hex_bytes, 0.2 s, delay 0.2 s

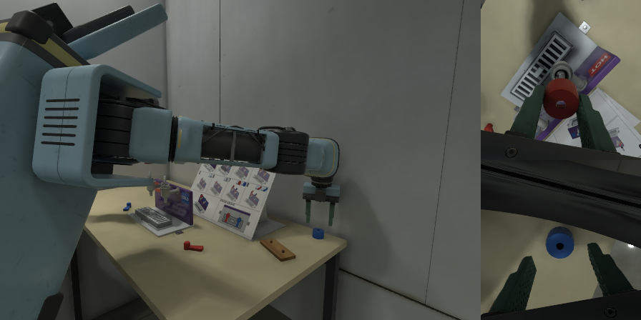R 268 315 815, 0 100 1, 94 0 -34, 60. L -353 136 986, -1 100 0, 35 1 94, 37. Base. Camera 376, 0 14 99, 100 -1 0

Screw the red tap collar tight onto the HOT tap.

7FF8008958007FE7F27467FB8008E6800800800C72800800800
